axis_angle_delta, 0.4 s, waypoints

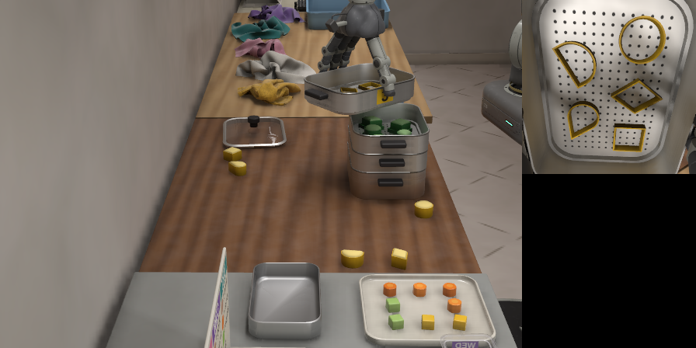R 465 -67 254, 0 -1 -100, 45 -89 1, 152, tips 0 -97 173, 30 95 175, 0 95 175, -30 95 175. Base. Camera 972 1703 788, -14 -91 -39, -99 16 -2

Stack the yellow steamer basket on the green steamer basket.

position: -3.8 1.0 -1.7; rotation: -0.01 0.00 1.00 33.0; thumb: 0.0 2.1 0.8; index: 0.0 -1.3 0.5; middle: 0.0 -1.4 0.6; ring: 0.0 -1.3 0.5
